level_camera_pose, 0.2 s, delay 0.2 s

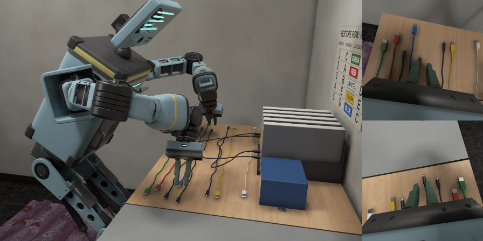R 8 455 929, -10 82 -56, -98 0 17, 19. L 161 455 1588, 17 82 55, 95 0 -30, 19. Base. Camera 509, 0 27 96, 100 -1 0
R502614482490582444402500517019 L540614647517582555595500470019 B500500500

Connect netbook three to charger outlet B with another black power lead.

R501615481487582445403500523019 L540615647514582556597501476019
